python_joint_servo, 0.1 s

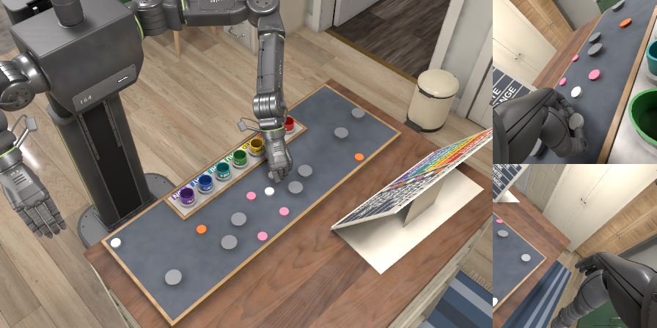R joints -7 120 25 114 101 -61 39, 472 -317 310, 0 0 -100, 100 0 0, 81, tips 13 -10 103, 18 89 104, 3 90 105, -11 90 102, -24 88 86. L joints 95 55 -118 102 67 -32 33, 555 218 15, 0 0 -100, -89 47 0, 12, tips 14 -21 90, 15 -55 91, 5 -36 61, -8 -34 55, -18 -33 49. Torso joints 726. Camera 1142 -370 1106, -48 40 -78, 67 74 -3
right.servo_j([-0.129, 2.088, 0.444, 1.998, 1.767, -1.071, 0.682])
right.gripper.move(0.081)
right.move_thumb(0.013, -0.010, 0.103)
right.move_index(0.018, 0.089, 0.104)
right.move_middle(0.003, 0.090, 0.105)
right.move_ring(-0.011, 0.090, 0.102)
right.move_little(-0.024, 0.088, 0.086)
left.servo_j([1.666, 0.962, -2.062, 1.777, 1.165, -0.561, 0.581])
left.gripper.move(0.012)
left.move_thumb(0.014, -0.021, 0.090)
left.move_index(0.015, -0.055, 0.091)
left.move_middle(0.005, -0.036, 0.061)
left.move_ring(-0.008, -0.034, 0.055)
left.move_little(-0.018, -0.033, 0.049)
torso.move(0.726)

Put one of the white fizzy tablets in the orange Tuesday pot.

right.servo_j([-0.126, 2.088, 0.444, 2.000, 1.767, -1.072, 0.683])
left.servo_j([1.708, 1.038, -2.066, 1.848, 1.186, -0.589, 0.545])
left.gripper.move(0.008)
left.move_thumb(0.014, -0.023, 0.089)
left.move_index(0.014, -0.052, 0.090)
left.move_middle(0.005, -0.036, 0.058)
left.move_ring(-0.008, -0.034, 0.052)
left.move_little(-0.017, -0.033, 0.047)
